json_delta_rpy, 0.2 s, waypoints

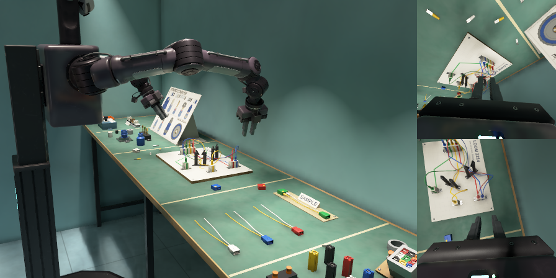R 666 -237 192, 14 40 -90, 99 -12 10, 24. L 484 204 191, 44 -36 -82, 79 58 17, 14. Base. Camera -163 -1378 526, 48 84 -25, 87 -49 2

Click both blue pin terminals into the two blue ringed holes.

{"right": {"position": {"x": 0.3, "y": -4.6, "z": 5.2}, "rotation": {"roll": -2.0, "pitch": -0.6, "yaw": 0.0}}, "left": {"position": {"x": -2.0, "y": 4.7, "z": 4.3}, "rotation": {"roll": 2.1, "pitch": 0.6, "yaw": -1.2}, "grip": 0.22}, "base": {"forward": 0.4, "left": 0.4, "turn_left": 0.0}}
